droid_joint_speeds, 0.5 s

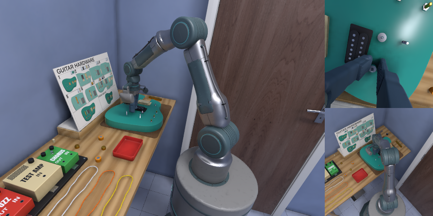R joints 23 25 105 0 50 -29, 514 -206 62, 1 0 -100, -9 100 0, 17. Torso joints 99. Base. Camera 85 602 575, 26 -84 -47, -94 -34 9

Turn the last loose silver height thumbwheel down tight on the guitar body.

[-0.04, 0.11, -0.19, 0.00, 0.08, 0.04, 0.81, 0.000, 0.000, 0.000, 0.000]
